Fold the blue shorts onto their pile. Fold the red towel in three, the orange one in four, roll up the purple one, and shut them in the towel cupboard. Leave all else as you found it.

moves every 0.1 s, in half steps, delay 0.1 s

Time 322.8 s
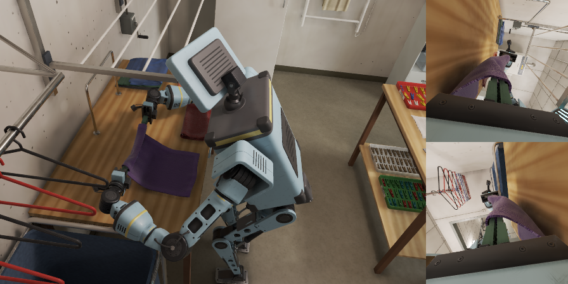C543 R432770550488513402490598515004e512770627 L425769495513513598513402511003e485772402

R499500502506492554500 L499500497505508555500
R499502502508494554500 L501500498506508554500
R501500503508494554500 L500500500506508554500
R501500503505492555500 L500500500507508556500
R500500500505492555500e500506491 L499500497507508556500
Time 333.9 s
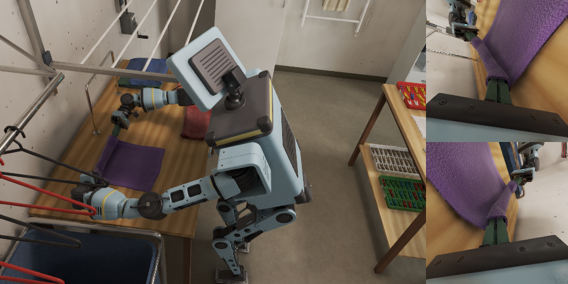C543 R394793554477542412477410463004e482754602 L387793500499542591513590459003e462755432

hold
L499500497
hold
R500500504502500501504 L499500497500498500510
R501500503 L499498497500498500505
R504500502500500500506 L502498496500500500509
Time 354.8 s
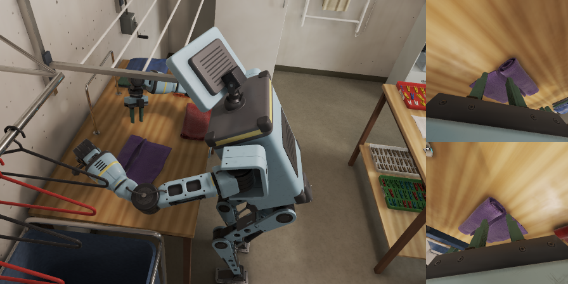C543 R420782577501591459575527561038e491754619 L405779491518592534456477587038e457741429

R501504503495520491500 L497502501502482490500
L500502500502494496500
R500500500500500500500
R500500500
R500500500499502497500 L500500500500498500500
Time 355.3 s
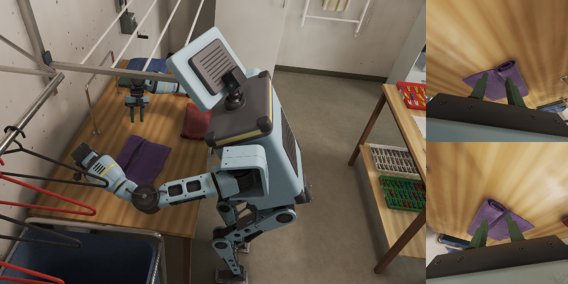C543 R421782577501589455584524548038e492755619 L404780492520591537442480579038e457741429

R502500501497512492500 L498502499499486493500
R501502503493524486500 L496504500500474487500
R502504505491530482500 L495506502501468483500
R502506505491532482497 L496506503502466481500
R502506505491532482497 L497506501502466481500
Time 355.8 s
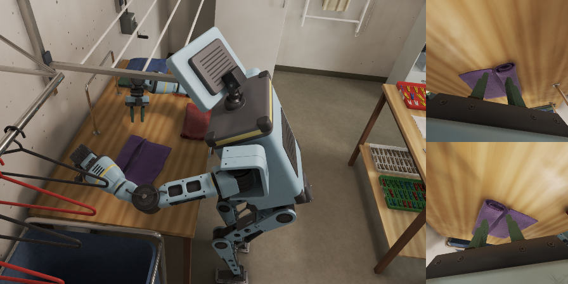C543 R421783578502587451593517534038e493756619 L403780492521589541428486568038e458742430

R501506503491532482500 L497506501502468481500
R500504504491532481500 L496506500502468481500
R502506505490532480500 L495506502502468481497
R502506505490532480500 L496506503500468480500e504502497
R503506504491530481500 L497508501501468478500
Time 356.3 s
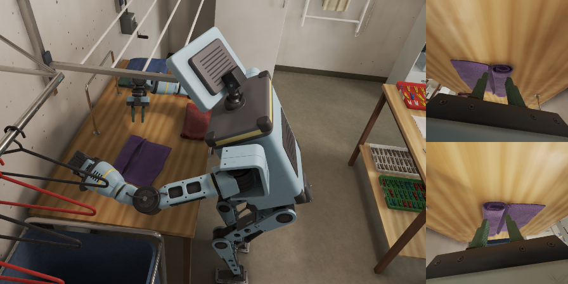C543 R421784579500582443600502503035e495759620 L402782492523584549409500543037e458744430

R501506503491530481500 L496506500503468479500
R501506503490530480500 L496508500503468479500
R502506505490530480500 L496506500501468478500
R502506505490530480497 L497508501501468478500
R500506504490530480500 L496508503501470478500
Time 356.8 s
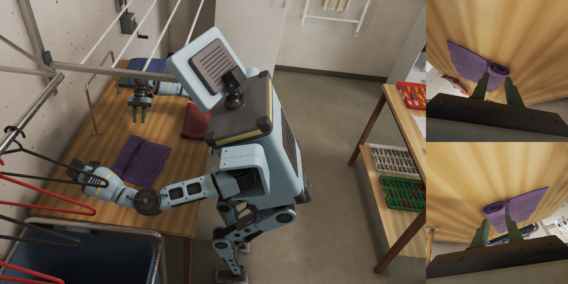C543 R422786580498577436595482475035e498761620 L401784492524579557403519514035e459746429

R501506503488530479500 L496508500504470478500
R501506503488528479500 L495506502504470478500
R503506504491528478500 L496508500502470477497
R501508503489528477500 L497508501502472477500
R500506504489528477500 L497508501502472477500
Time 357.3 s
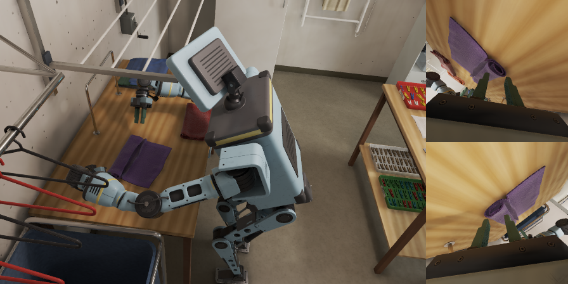C543 R422788581494571430579460453032e501764621 L400786493522572565409540487032e460749429

R503508504489528477500 L496508500505470476500
R503506504488528479500 L496508500505472476500e507508490
R501506503488528479500e515508509 L497508501503472475500
R500506504487526476497 L495508502503472475500
R502508505487526476497 L496508503505472476500
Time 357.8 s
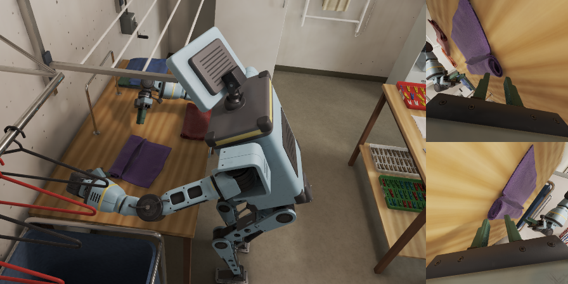C543 R423789582489564424554440441032e505767623 L399788493520565573427560467032e461752427

R501508503488526479500 L497508501504474478500
R500502500491520482500e514482527 L498506499502480481500
R499500497493512488500e511446552 L497504501502486486500
R499502502494510490500e510428558 L497504501503490488500
R502506505494512490500e507436545 L499504502502490490500
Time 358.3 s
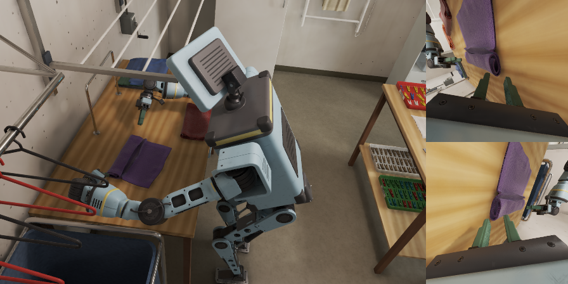C543 R423791582484559421530427439029e508764628 L398790493516560578448573455032e463755426

R501504507495510491500e507454528 L500502500502490492500
R501502503498506495500
hold
hold
hold
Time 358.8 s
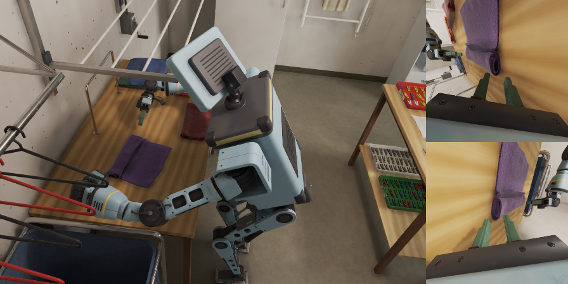C543 R423792583482558420521423440029e509754635 L398790493515558580456576453032e463756425

R498506486498502499500e496488503 L510508516502500496500
R495514469495506496500e491478505 L520514532503498495500
R493516463495506496500e488476503 L528518540502498492500
R494516466495506496500e487480500 L525518536501498494500e505510498
R495512473e488488497 L517514530502500496500e500502500
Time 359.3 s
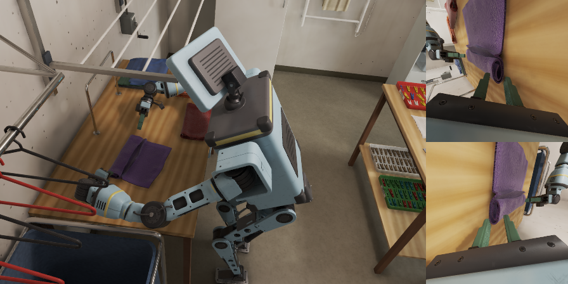C543 R422794577481556419517421441029e508750636 L403793500517556581460579454032e465759425

R494510480 L508510521e498500504
R495510482 L505510518e499502506
R494508484 L503508517
R498506490
L500502504
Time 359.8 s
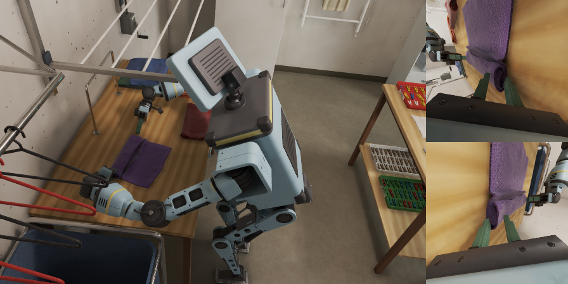C543 R421797572480555419516420442029e505750634 L405796505518556581460580454032e465760427

R500500500
hold
L500500500
R500500496e497490501 L502500505e498492495
R499498493e495484502 L506502512e495486491
R498496490501502498500e495484502 L507502514e495484491
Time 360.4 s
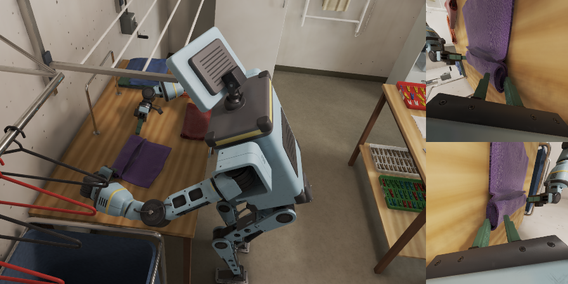C543 R421797571480555419516420442029e505749634 L405796506518556581460580454032e464759427

R498498490e494486499 L507502514e496486494
R496498485e490486498 L504500515499498502500e495486497
R494498480e487488494 L504500520e495486502
R495500478e487490494 L505500522500500500500e493486506
R494500480e487492494 L505498522e492488507
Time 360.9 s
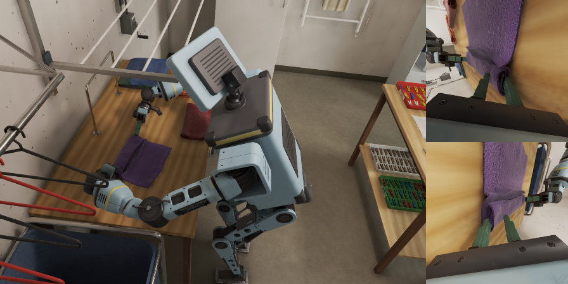C543 R420796568480556420515421441029e502745633 L407797510517556581460579453032e463755426

R497500488502500501500 Le496494505
R498498495 L500500504
L500500500
hold
hold
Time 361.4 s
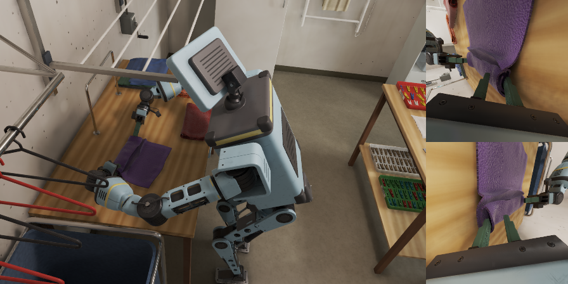C543 R419796565480556420515421441029e500744632 L407796513517556581460579454032e462754427

R502500496498500499500 L501494498e497490492
R501500494 L504490495e495482487
R501500494 L504492500e498486490
R500498496 L504496506e498494499
R499500497 L503500508e496494503
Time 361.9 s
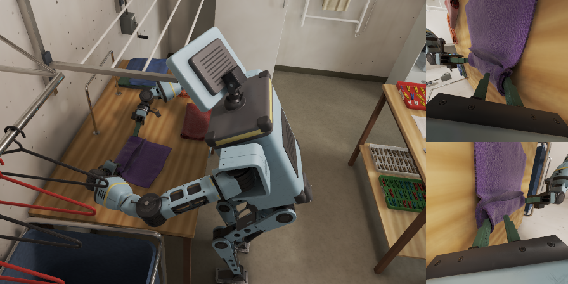C543 R419796564480556420515421441029e500744632 L408795513517556581460579454032e461751425

R499498497 L503498508e496492503
hold
hold
hold
hold
R498500499500498500494 L499500502500500500492
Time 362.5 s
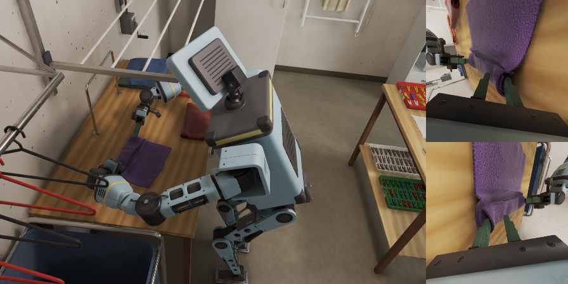C543 R419796563480556420515421441029e500744632 L408795514517556581460579454032e461750425

R499502497500498500487 L500502504500500500485
hold
R501502498500500500494 L501502503500500500492
L501502503
R499500497500500500495 L500504504500500500495
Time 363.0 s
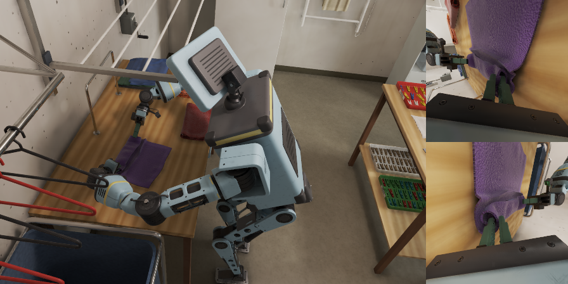C543 R419796563481556419516421441010e500744632 L408795515517556581460579454008e461750426

R499500497500500500495 L501502503
hold
hold
hold
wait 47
R493496506499494511500 L493496497505504509500
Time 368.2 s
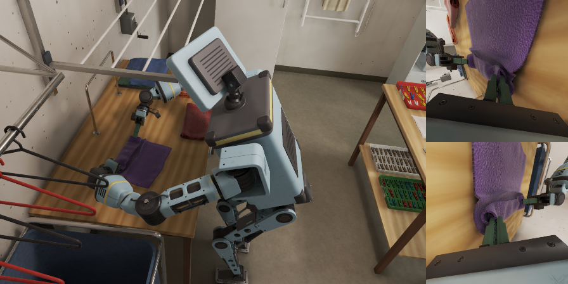C543 R419796562481556419516421441003e500744631 L409795515517556581460579453005e461750426

R487492509497488521500 L485492495509510518500
R484490510498484523500 L483492494510512520500
R482488509498484523500 L484490497510512520500
R482488509500484524500 L483490494510510520500
R483488512499484526500 L483488494512510521500
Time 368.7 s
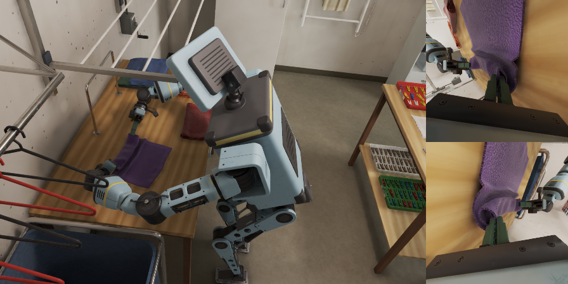C543 R415794565481551416537424446003e498747630 L405793514516552584445575464005e461751427

R484488510497484525500 L483490494511512523500
R484490510498484523500 L486492493511512523500
R488492507501484527500e489500490 L488492497509512524500
R492494503502486529500 L492494498507514528500
R495494502503486530500 L496494500506516529500
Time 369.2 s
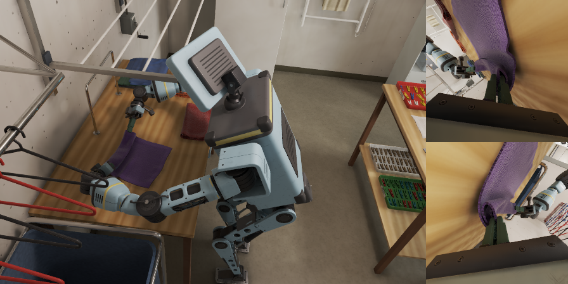C543 R411792567482546413562436454003e495749626 L401791513514546587426564478005e461753429

R493494501503486530500 L496496500506514529500
R493496501504486529500 L495496502506514529500
R493496501504486529500 L495494502508514530500
R493494501503486530500 L496494500509514528500
R493494501503486530500 L494496499507514528500
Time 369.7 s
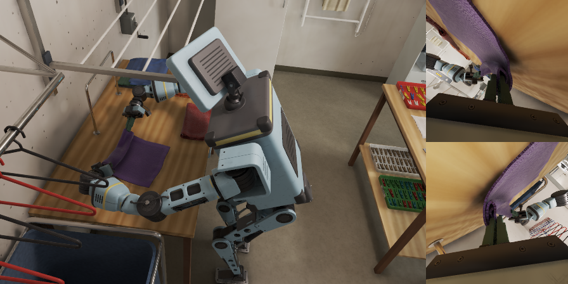C543 R409790567482544412582458462003e495750625 L400789513513544589409542493005e461754431

R495494502503484530500 L494496499506514529500
R495496502502484529500 L496494500506514529500
R493496501502486529500 L496496500506514529500e497494505
R494496499504486529500 L496496500506514529500
R495494502503486530500 L496494500506514529500
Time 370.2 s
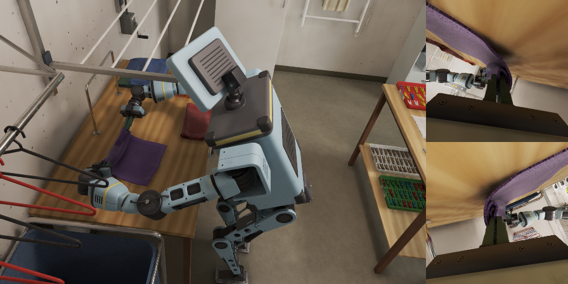C543 R407789568482541411595484474003e493752622 L398788513513542590402516507005e461754432

R496496500502486528500 L496496500507514528500
R497498501503492517500 L496496500505508518500
hold
R499498502
hold
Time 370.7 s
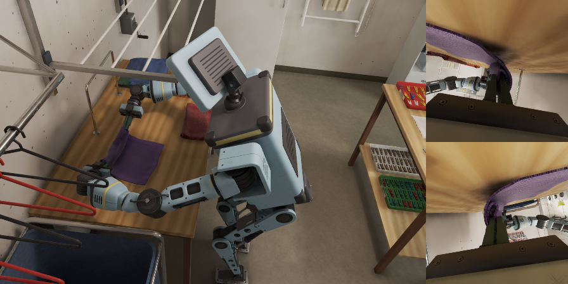C543 R407788568483541410598500481003e492752620 L397787513513541590401500514005e461754434

hold
R498498499499494515500 L500498500502506514500
R498494499502488529500 L500494500504512529500
R498494499503486535500 L500494500506514534500
R498492499503486535500e502498501 L500494500508514535500
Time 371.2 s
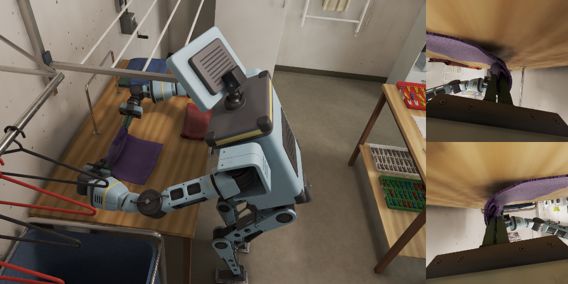C543 R406787568482539410598514487003e492753620 L397786513513540591403486519005e461754433

R500494500503488535500e504498506 L500494500508512535500
R499492502503488535500 L500492500508512535500
R499492502502488534500 L500492500506512534500
R498494499502488534500 L500494500507512532500
R498494499503488535500 L500494500508514535500
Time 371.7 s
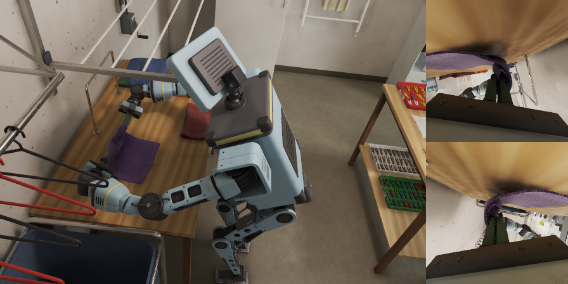C543 R406785568481536409589545499003e492753620 L397785513510537592415455528005e462756432

R500494500503488535500 L501494503508514535500
R500492500503488535500 L499492502506512534500
R500494500503488535500 L500492500506512534500
R498492499502488534500 L500492500506512534500
R500494500502488534500 L500494500507512532500e499500497
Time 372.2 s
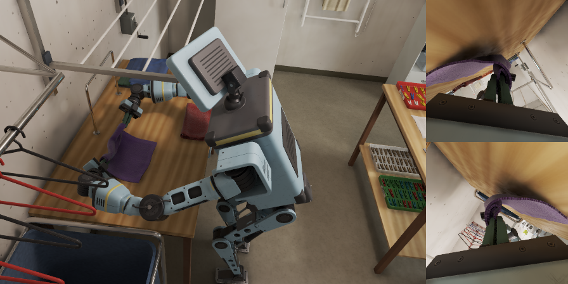C543 R406783568481533407570571511003e493755619 L397783513510534594437429532005e463758432

R499492502503488535500 L500494500508512535500
R499492502503488535500 L501494498508512535500
R500492500503488535500 L500494500506512534500
R500494500503488535500e497498496 L500494500506512534500
R500494500502490534500 L502492501506514534500
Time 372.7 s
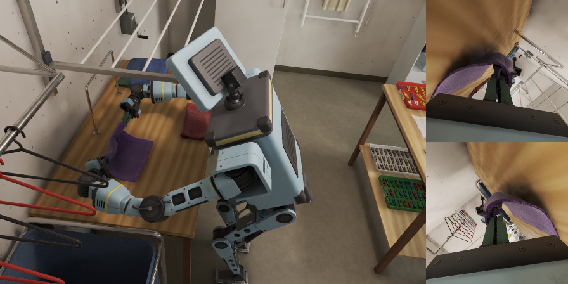C543 R406781568482529406541589520003e492756618 L397781513510531595466412532005e463759432

R498494499502488534500 L502492501508514535500
R500494500503488535500 L500492500508512535500
R500492500503488535500 L500494500507512532500
R499494502503488535500 L500492500507512532500
R500494500503488532500 L500494500507512532500
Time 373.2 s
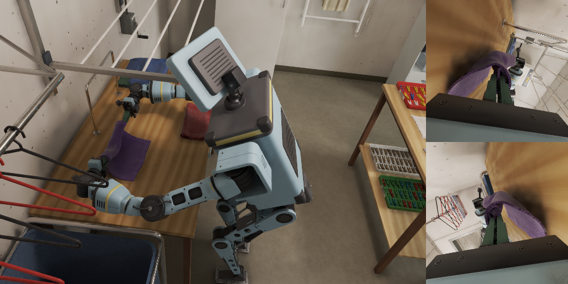C543 R405780568484526405508596525003e491757616 L397779513512527595499404527005e463759433

R500496500501494521500 L500498500503508521500
R500498500 L502498501
hold
hold
hold
L500500500502500501500
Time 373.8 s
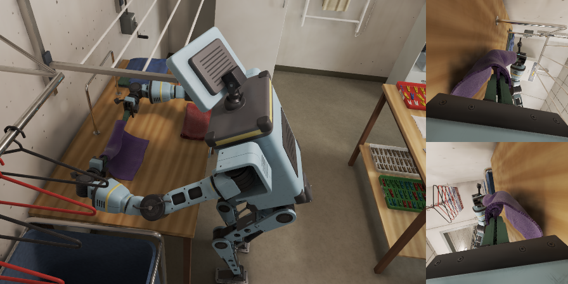C543 R405779568484525405495596526003e490757615 L397778513513527596512404525005e463759434

R502498501499498506500 L499498497504502506500
R501494503498496519500 L499492497508504517500
R500490504496496527500 L499488497512504526500
R500488504495496529500 L500488496513504528500
R502488505495494529500 L501490494513506528500
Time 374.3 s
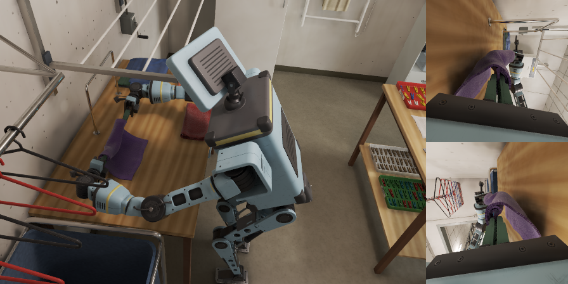C543 R405777569484521404481595524003e491757615 L397777513512522597525405518005e463760434

R502488505495494529500e500498500 L498488495513506528500
R502488505496496531500 L500490496514506527500
R502488505496496531500 L500488496514506527500
R501492503496496522500 L500492496510504520500e498496499
R499496502498498510500 L499496497504502511500e497494496
